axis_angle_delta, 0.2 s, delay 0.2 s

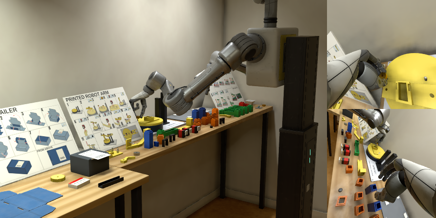R 527 -157 192, 0 0 -100, 67 75 0, 43, tips 14 21 134, 26 80 135, 7 80 135, -11 43 71. L 703 241 102, 0 0 -100, -87 -49 0, 16, tips 16 -32 134, 27 -65 135, 7 -66 135, -11 -47 60. Base. Camera -759 2057 604, 57 -80 -20, -82 -58 0

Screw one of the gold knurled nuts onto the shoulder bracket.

right position: 0.0 0.0 0.0; gripper: 4.3; thumb: 0.0 0.0 0.0; index: 0.0 0.0 0.0; middle: 0.0 0.1 0.0; ring: 0.0 0.0 0.0
left position: 0.1 -0.1 0.1; rotation: -0.14 -0.99 -0.01 0.7; gripper: 0.2; thumb: 0.1 -2.2 -0.7; index: -0.3 1.2 -0.5; middle: 0.0 1.1 -0.5; ring: 0.0 0.1 0.0
base: 0.0 0.0 0.0
